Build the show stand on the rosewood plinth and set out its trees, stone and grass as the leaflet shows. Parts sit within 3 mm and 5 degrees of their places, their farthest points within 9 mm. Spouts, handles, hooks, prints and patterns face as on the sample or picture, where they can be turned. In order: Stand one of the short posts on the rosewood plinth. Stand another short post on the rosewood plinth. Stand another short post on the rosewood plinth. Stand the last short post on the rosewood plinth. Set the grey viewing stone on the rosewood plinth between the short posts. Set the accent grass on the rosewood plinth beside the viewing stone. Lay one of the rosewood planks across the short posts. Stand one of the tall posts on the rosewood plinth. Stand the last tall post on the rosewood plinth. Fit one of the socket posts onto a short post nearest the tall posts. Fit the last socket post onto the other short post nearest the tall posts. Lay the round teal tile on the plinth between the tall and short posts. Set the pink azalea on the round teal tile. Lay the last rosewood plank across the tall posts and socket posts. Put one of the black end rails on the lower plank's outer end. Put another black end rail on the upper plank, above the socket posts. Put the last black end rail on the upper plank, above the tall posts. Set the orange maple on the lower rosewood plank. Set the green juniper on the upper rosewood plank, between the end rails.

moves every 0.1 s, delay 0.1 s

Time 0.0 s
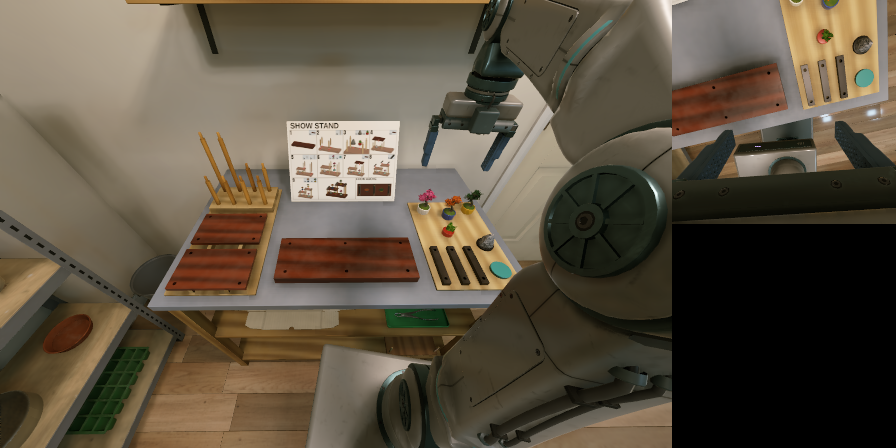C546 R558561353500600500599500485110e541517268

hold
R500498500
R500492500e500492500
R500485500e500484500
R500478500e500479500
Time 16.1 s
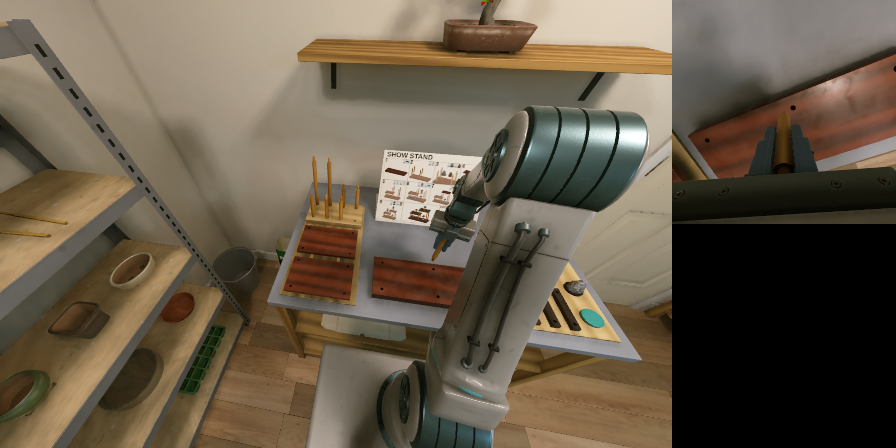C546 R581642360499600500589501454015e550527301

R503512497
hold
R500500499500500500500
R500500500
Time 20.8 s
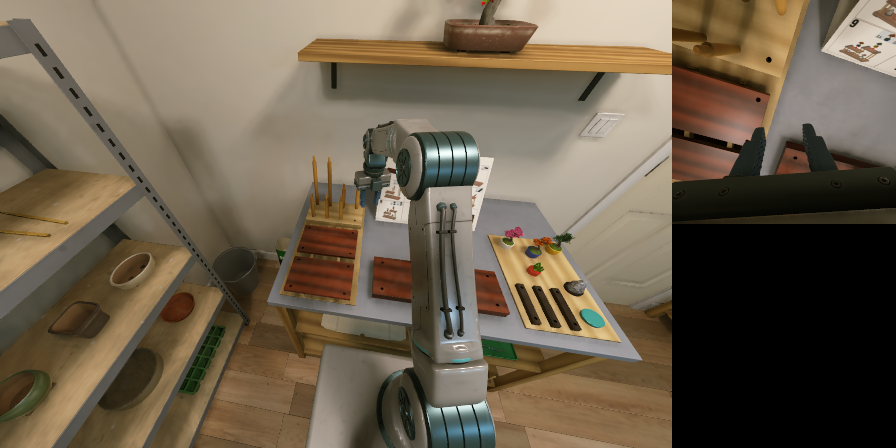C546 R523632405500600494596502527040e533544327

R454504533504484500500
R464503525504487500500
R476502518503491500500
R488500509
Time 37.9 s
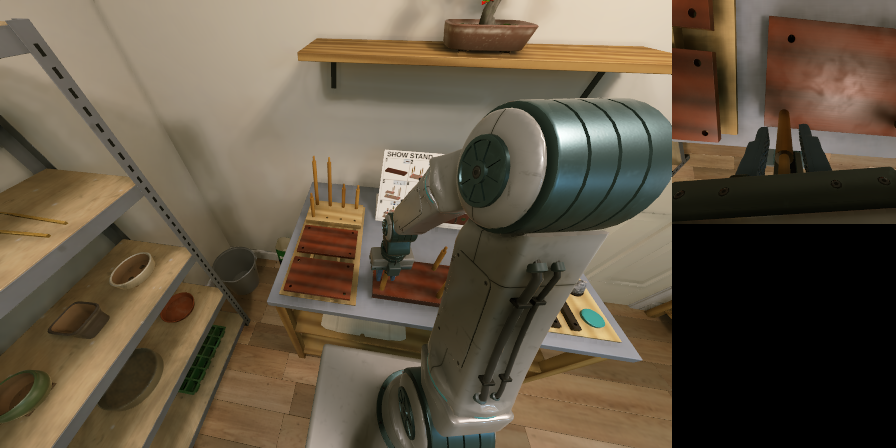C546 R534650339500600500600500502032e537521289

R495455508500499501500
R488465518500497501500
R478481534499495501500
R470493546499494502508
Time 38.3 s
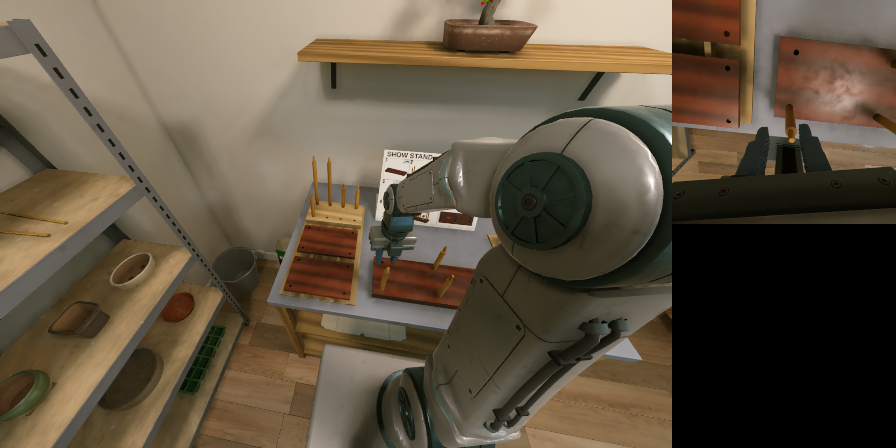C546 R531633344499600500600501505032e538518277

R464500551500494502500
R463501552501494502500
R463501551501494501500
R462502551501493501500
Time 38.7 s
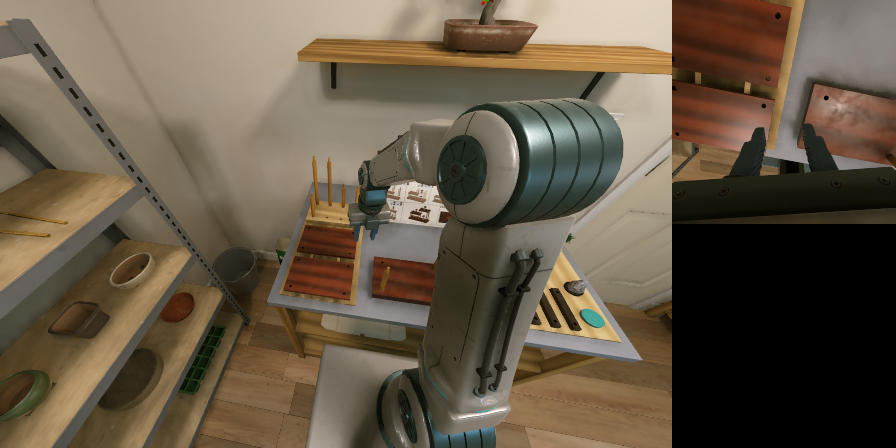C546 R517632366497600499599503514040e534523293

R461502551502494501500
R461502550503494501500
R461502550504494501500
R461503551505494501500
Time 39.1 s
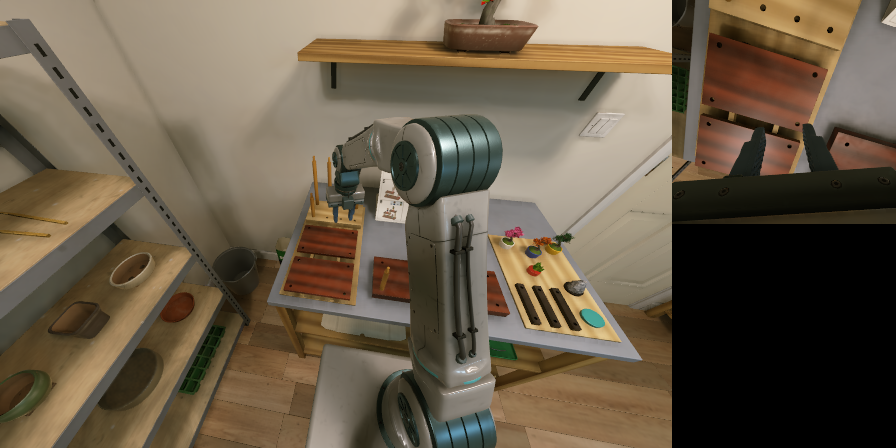C546 R500633387496600501597504523040e527532310

R461502551506495501500
R462502551507495501500
R463502549507494501500
R466502545507495500500
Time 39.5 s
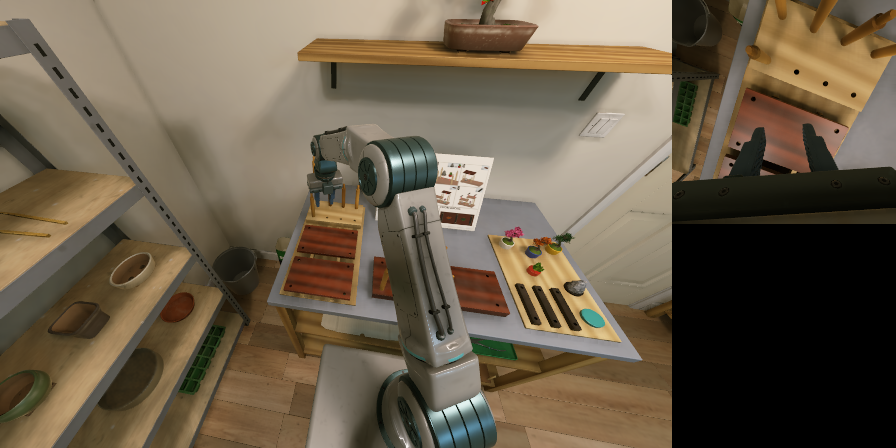C546 R484633408495599509595503531040e519545325

R472502535506496500500
R481501524505498500500
R491500513
hold
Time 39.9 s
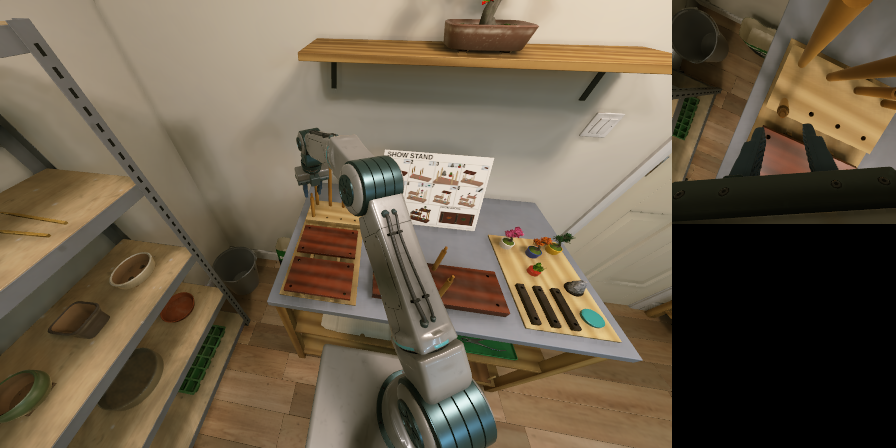C546 R473634421494599515593500536040e512558333

hold
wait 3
R501499500
hold
R501500500500499500500
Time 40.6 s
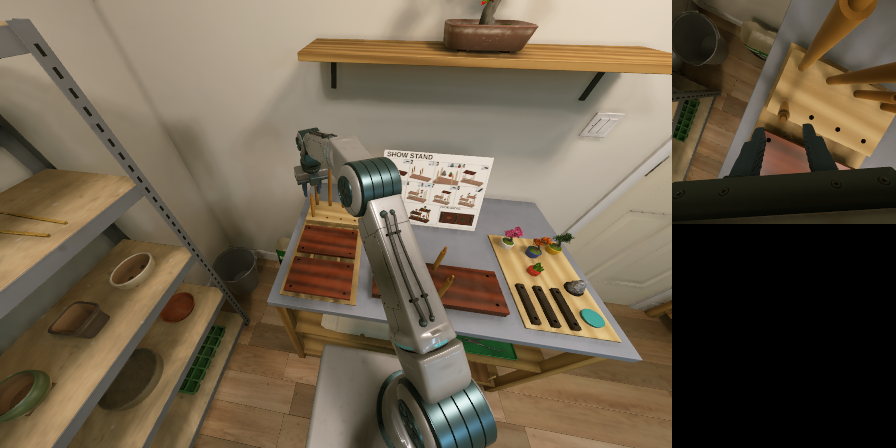C546 R473634422494599516593500536040e511559334

hold
hold
R499508504
R497517507500500500488
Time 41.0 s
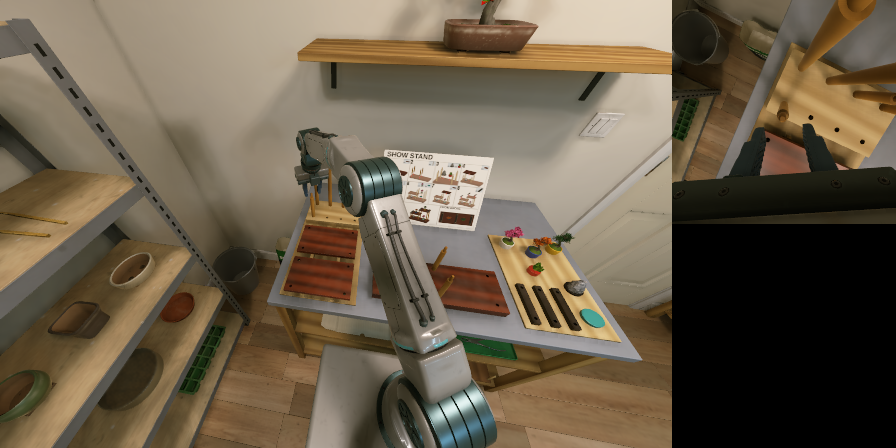C546 R473634422494599516593500537040e512559334

R496528510
R495532510501501501500
R497533507
R498529504
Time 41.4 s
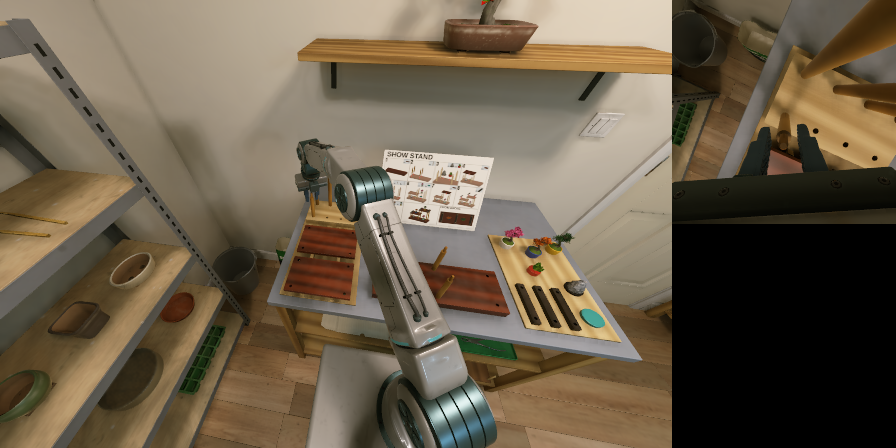C546 R471646426493598516593500536028e510566338

R500525502
R500520501
R500512500
hold
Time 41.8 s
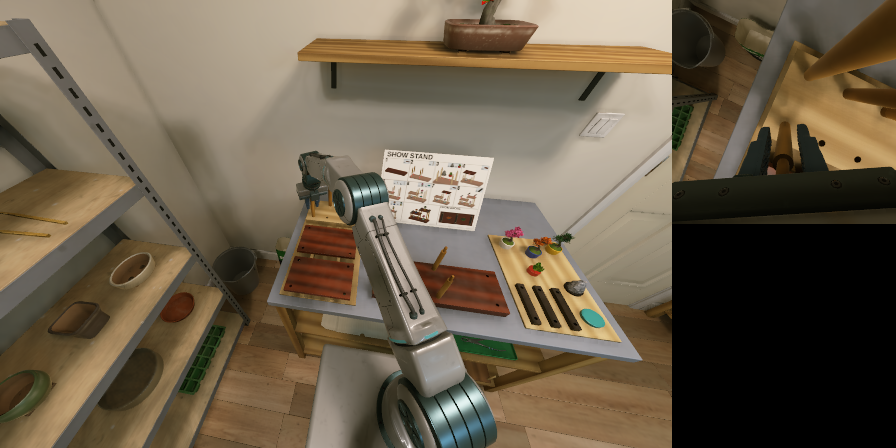C546 R471656427493598516593500536028e509571340

hold
R501500499500500500472
hold
hold
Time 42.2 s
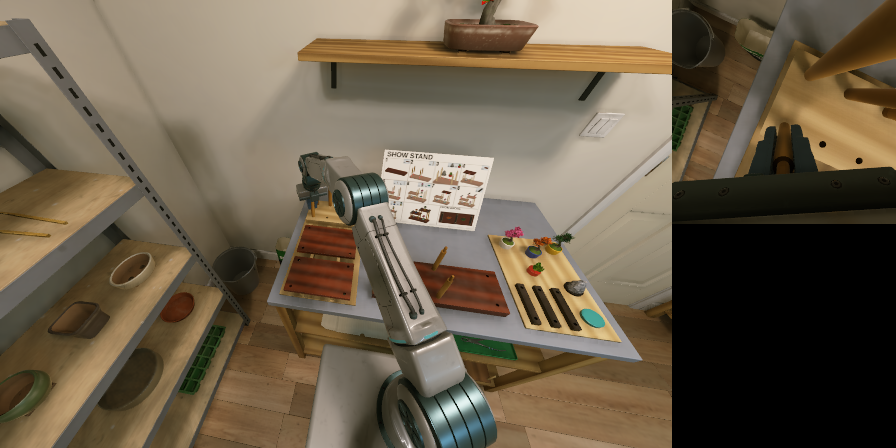C546 R471656426493598517593500536015e509572340

R500500500
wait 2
R500490500
R501479499
R504471496
R510472491499501499500
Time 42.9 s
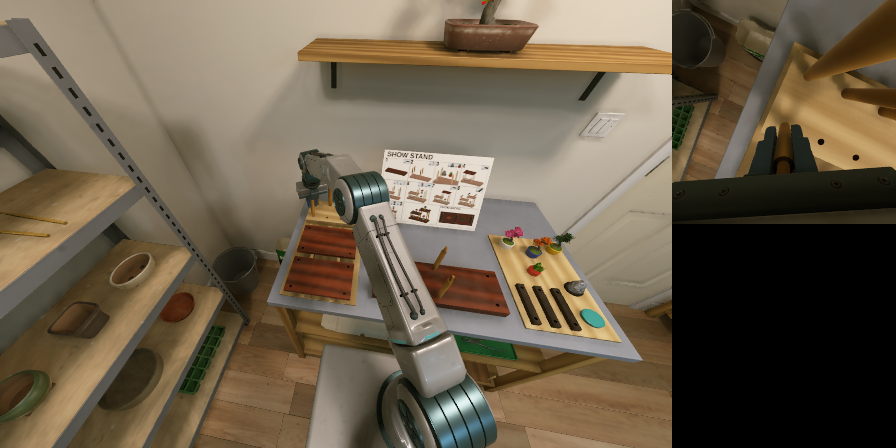C546 R471652426493598517593500536015e509570339

R523480481497503499500
R535489470497505500500
R544494463497506500500
R546495460497506499500
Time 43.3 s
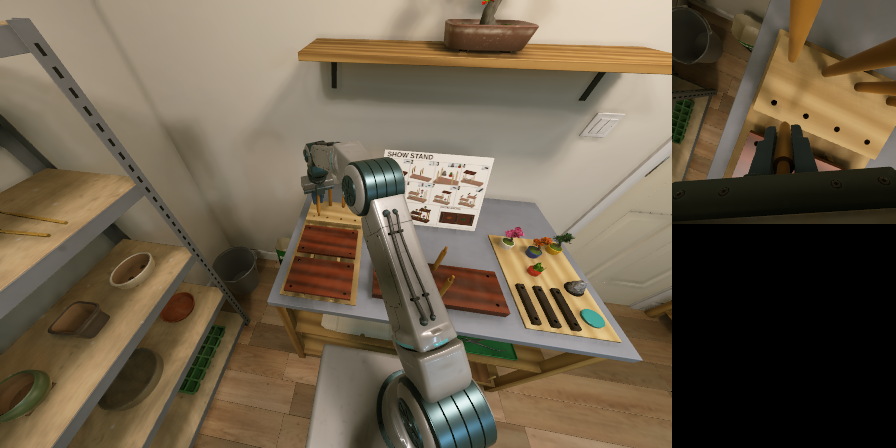C546 R480644419494599514595501532015e515557334

R546497459497506499500
R546497459498507500500
R545498459499507500500
R545498459499507499500
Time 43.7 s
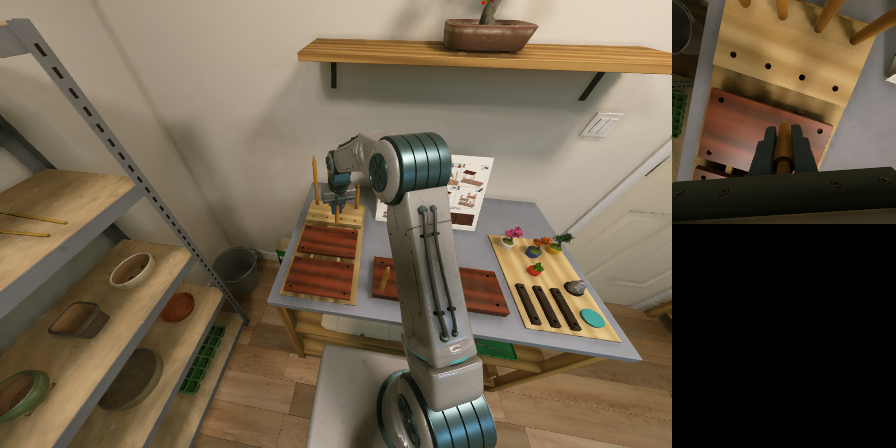C546 R499642402496599512597501523015e524541322

R545498459500507499500
R545498459501507500500
R545498458501507500500
R544498459502507500500
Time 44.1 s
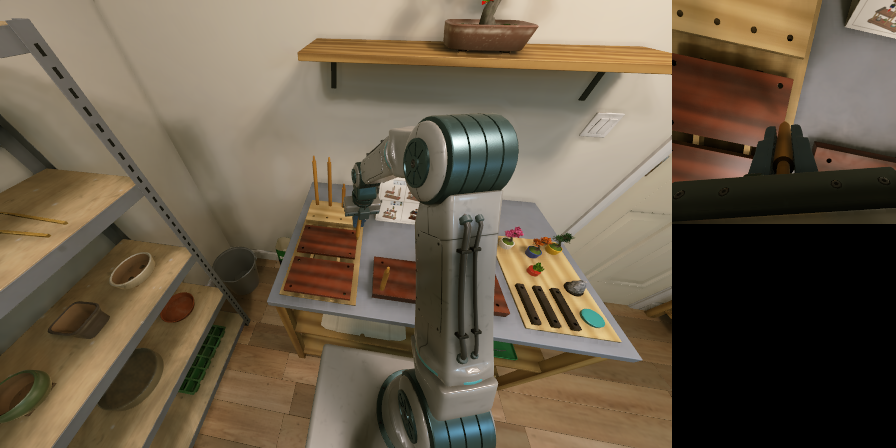C546 R518642385498599513599501513015e532530309

R540499462502506500500
R535502467502505500500
R523509479501504499500
R512515490501502499500
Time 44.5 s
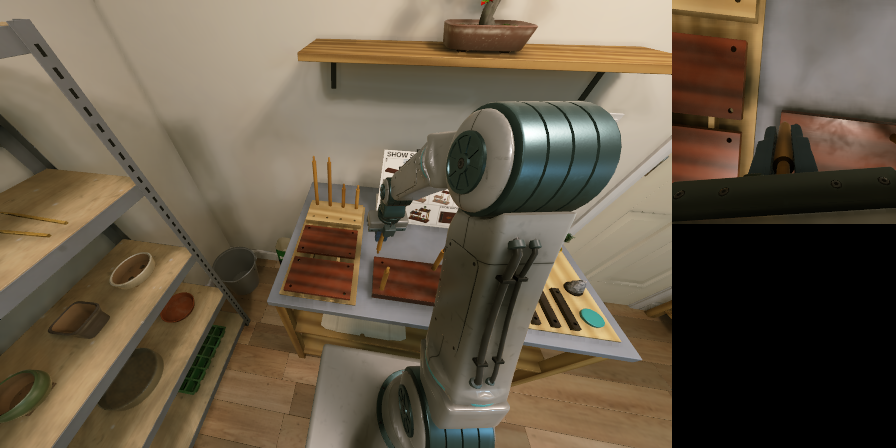C546 R535642369498599517600501504015e538523296

R503512497
hold
hold
hold
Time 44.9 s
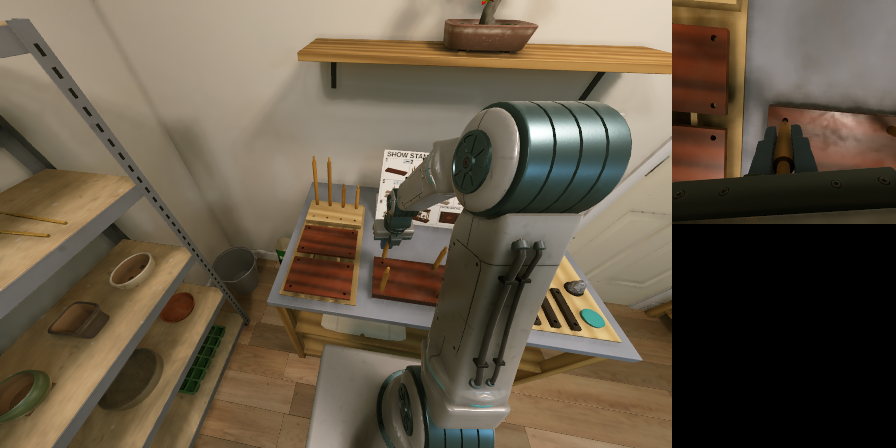C546 R538646366500598518600500502015e539524296

hold
hold
R500506500
R501513501
R501514501
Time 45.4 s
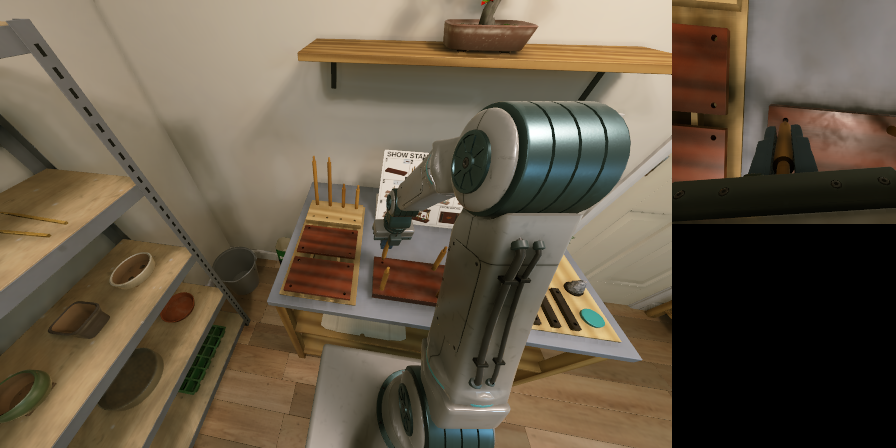C546 R538647366500598518600500502015e539524297

R500511500
R500511499
R500514500
R500517500
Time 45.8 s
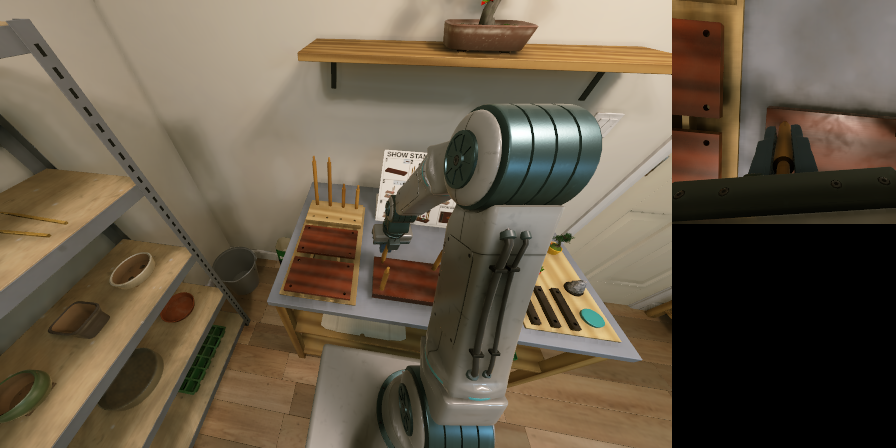C546 R538652366500598518600500502015e539526301

R500519500
R500519500
R500517501
R500514500
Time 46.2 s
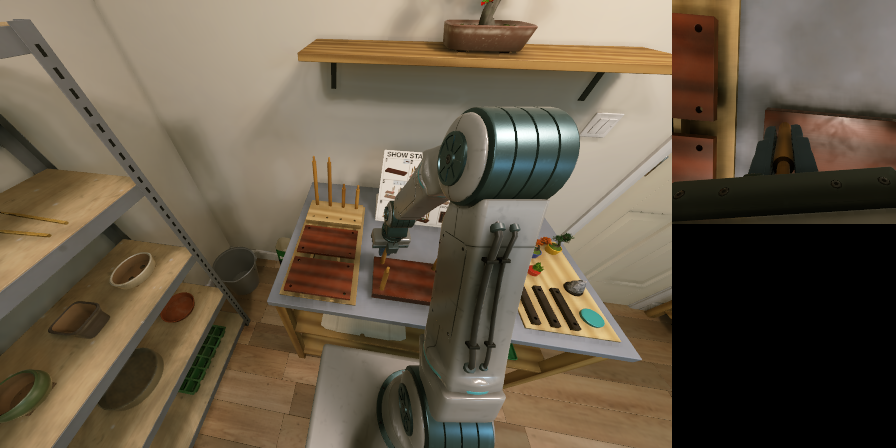C546 R538656367500598518600500502016e539528305

hold
hold
R500504500
R500498499499500500517
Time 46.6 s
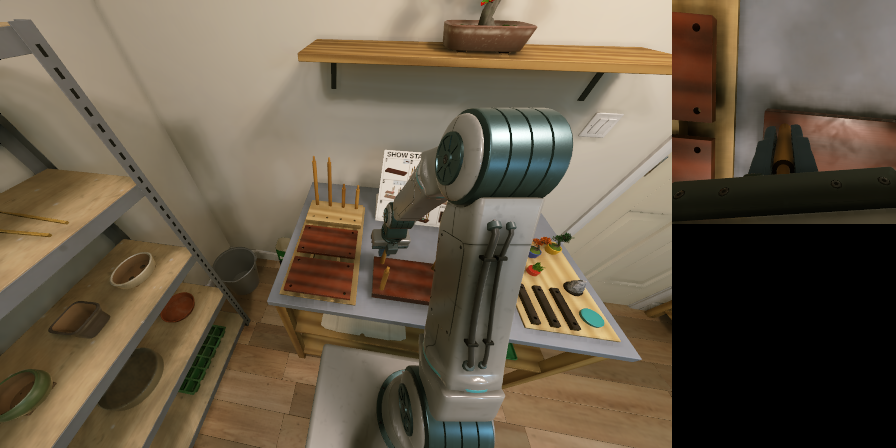C546 R538657367500598518600500502015e539528306

R500497499
R500496499
hold
hold
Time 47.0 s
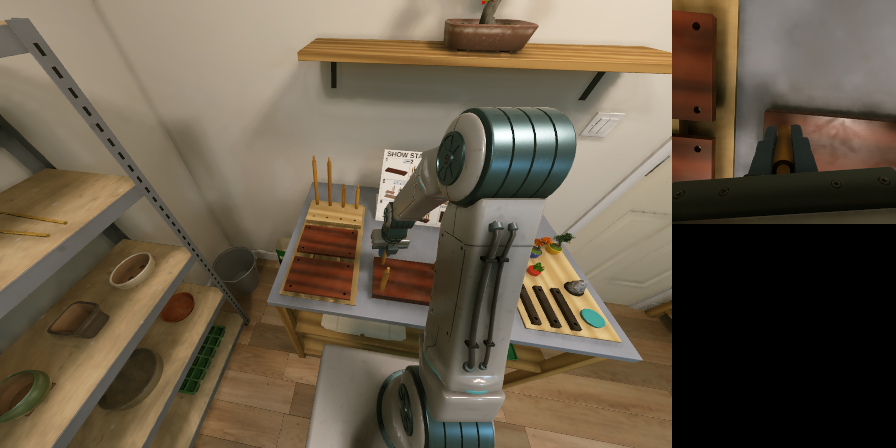C546 R538657366500598518600500502029e539528305

hold
hold
hold
R500490500
R500477500
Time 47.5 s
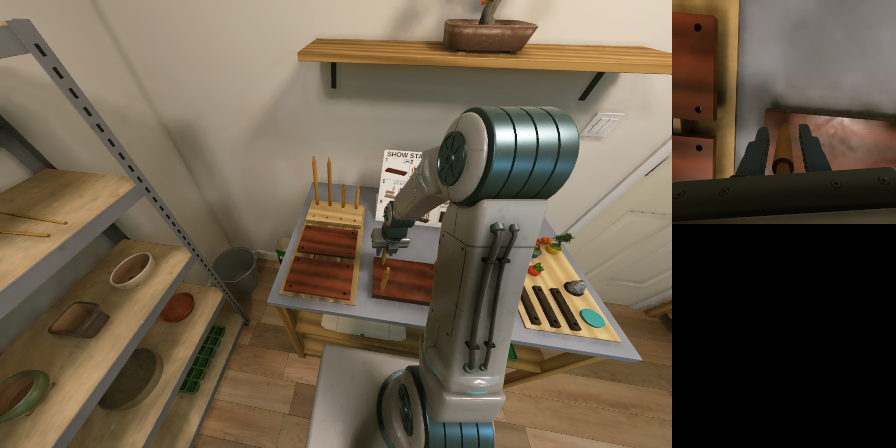C546 R538656366500598517600500502032e539527304

R500462500
R502453500
R510454500499501501500
R521463500498503501500
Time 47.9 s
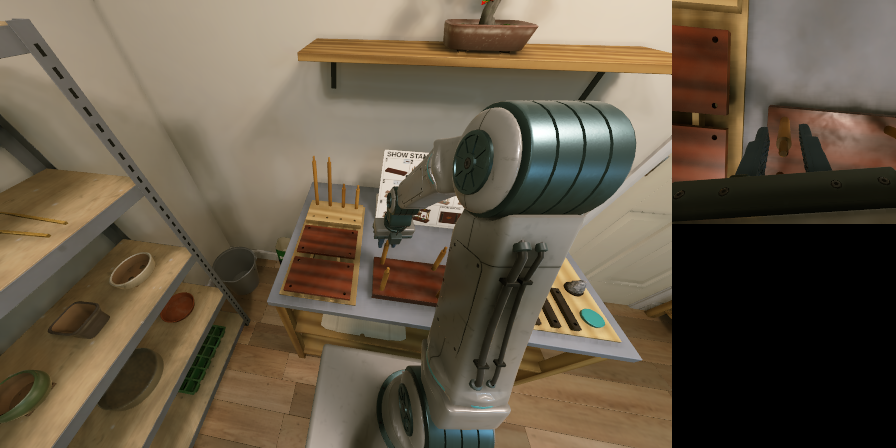C546 R538642366500598518600500502032e539523294

R539479500496505501500
R553491500495506500500
R561499499494506501500
R563501498494506501536
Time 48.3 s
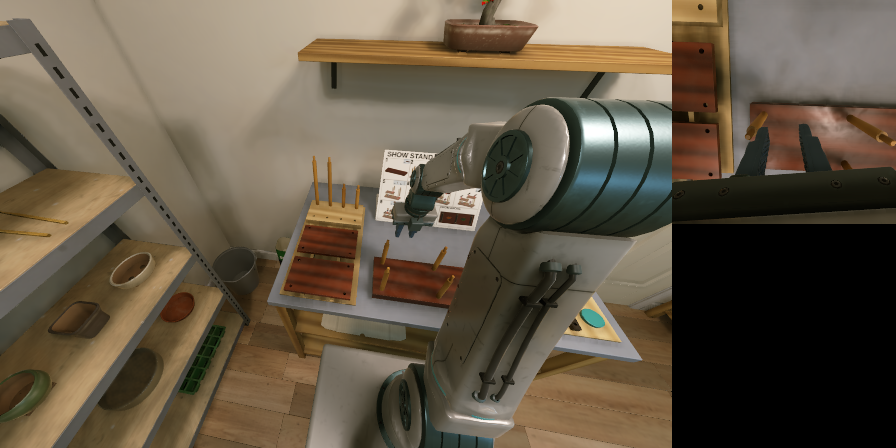C546 R553631366499599513600501496032e543521289

R563503497495505501500
R562505496495505500500
R562507494496505500500e519511520
R561508493496504500500
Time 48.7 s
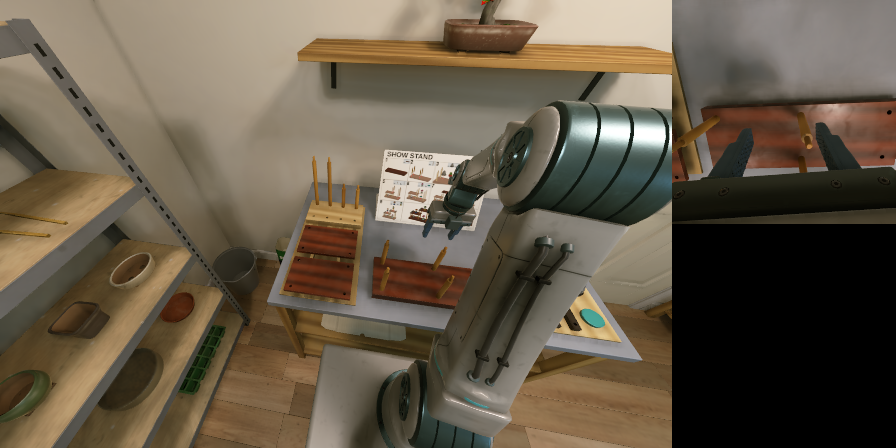C546 R579632365498600505599502488068e551524296

R560510492496503500500
R561512491497503500500
R560514491497503500500
R560514490497503500500
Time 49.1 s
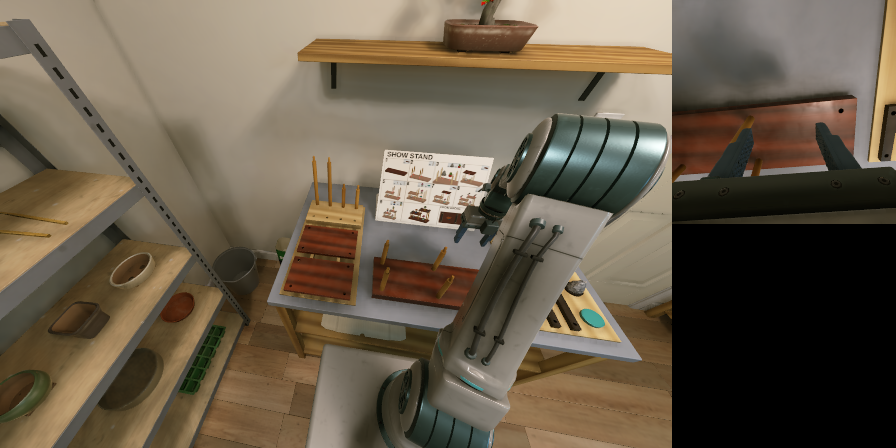C546 R605637362498600500598502483068e561530304

R559515490498503500500
R559515489499503500500
R559515488
R559514488500502499500
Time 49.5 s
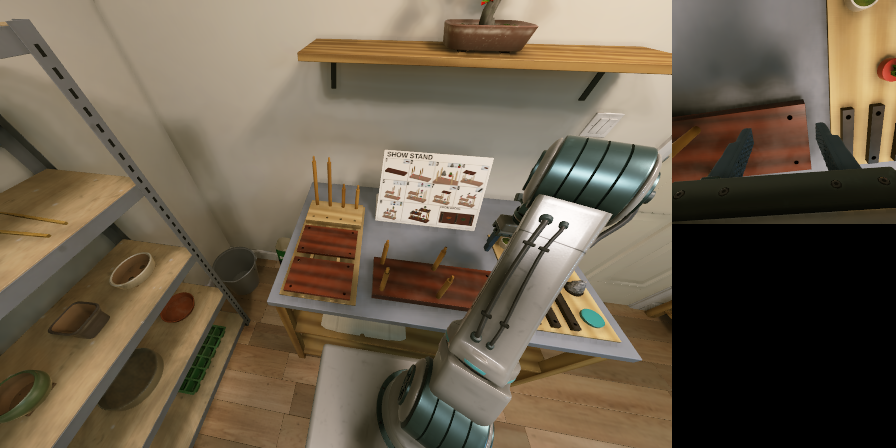C546 R630643358497600496598502479068e575539310

R559514488501503499500
R559513488502503499500
R560513488503503498500
R560513487504503498500
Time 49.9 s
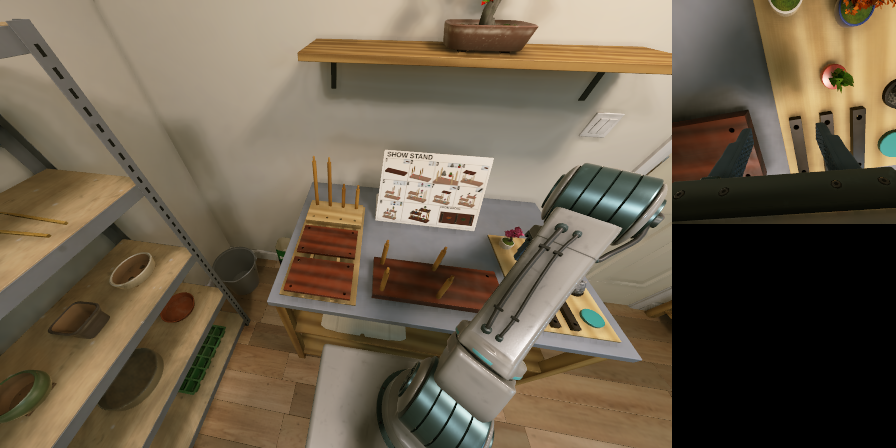C546 R655648353498600497597502475068e591551311

R560512487505503498500
R559511487506503498500
R557510487506503497500
R553509488506503497500
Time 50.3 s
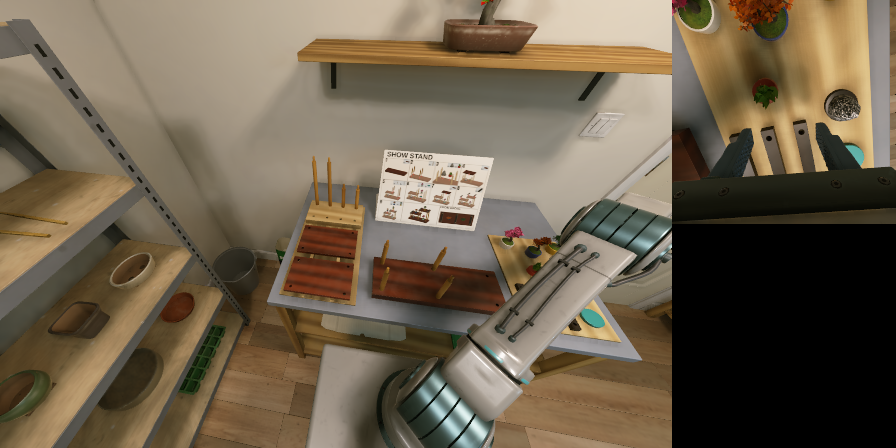C546 R680653348500600504596501471068e607565308

R541507491505502498500
R528505494504502498500
R514502497
R504500499
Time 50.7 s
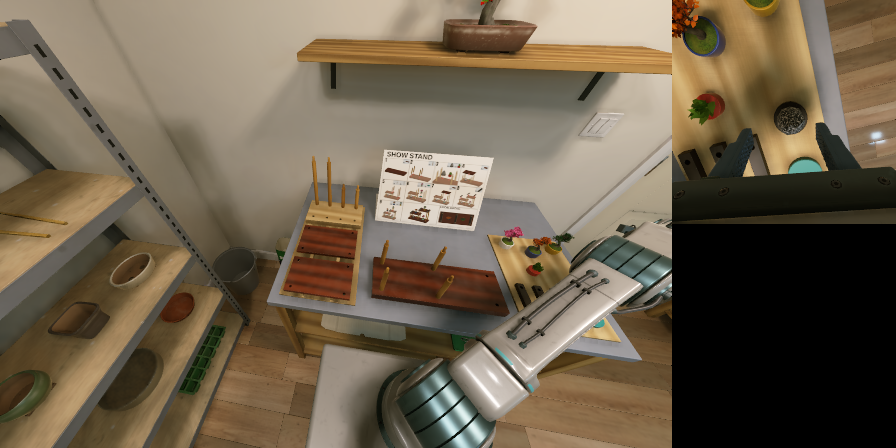C546 R698657344503599511595501468068e618580303

hold
hold
hold
hold
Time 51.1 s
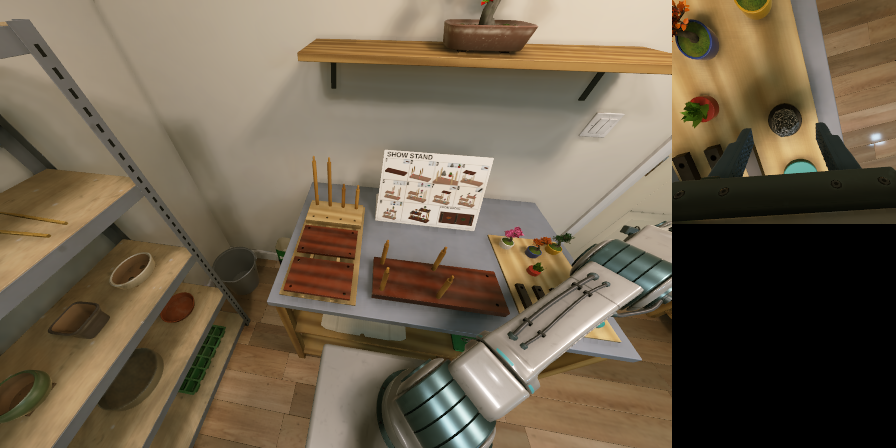C546 R699657344503599511595500467068e618581302

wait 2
R499511501
R499523501
R500531501
R501531500
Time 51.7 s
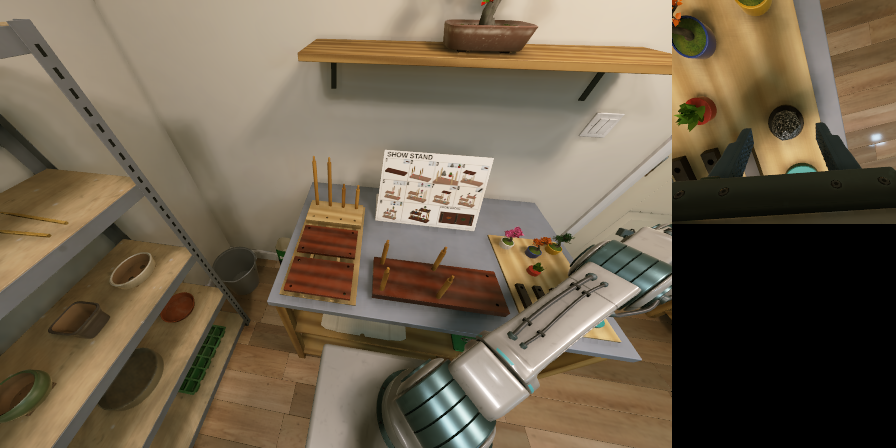C546 R699661344503599511595500468068e619583303

R500527500
R500520500
R500511500
hold
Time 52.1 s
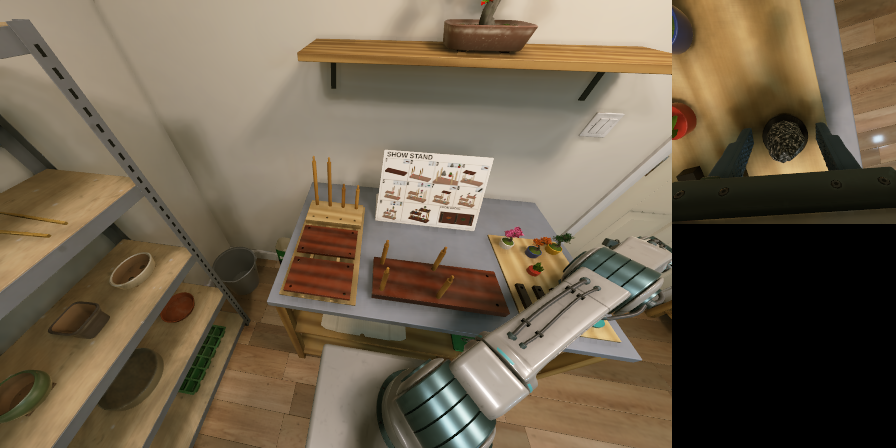C546 R699673344503599511595500468068e620589303

hold
R499500500500499500480
hold
hold
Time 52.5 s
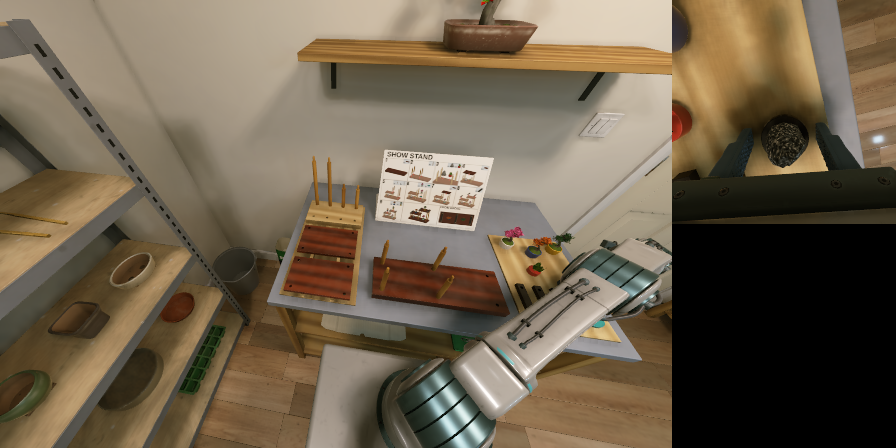C546 R699674344503599511595500468063e620589303

R500499500
hold
R500499500500500500496
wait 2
R500489500
R498477500
